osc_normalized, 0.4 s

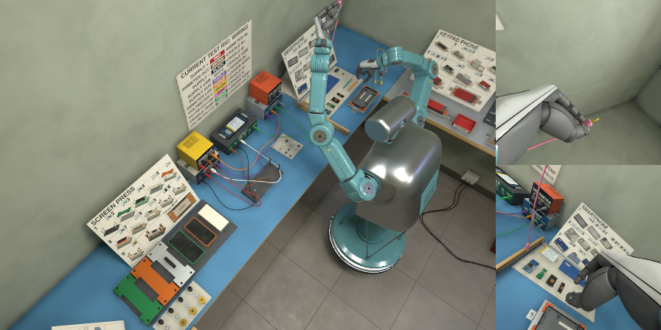R 469 -309 223, 0 4 -100, 100 -7 -1, 11, tips 15 29 124, 15 65 125, 6 44 74. L 584 -58 709, -20 -78 59, -97 25 0, 1, tips 16 -34 125, 16 -55 126, 6 -46 63. Base. Camera 76 1067 1474, 35 -40 -85, -77 -64 -1

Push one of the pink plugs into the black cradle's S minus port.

[0.000, 0.000, 0.000, 0.000, 0.000, 0.000, 0.78, 0.000, 0.000, 0.000, 0.000, 0.000, 0.000, 0.000, 0.000, 0.000, -0.012, -0.014, 0.080, -0.164, 0.048, 0.014, 0.99, 0.000, 0.000, 0.000, 0.000, 0.000, 0.000, 0.000, 0.000, 0.000, 0.000, 0.000, 0.000]
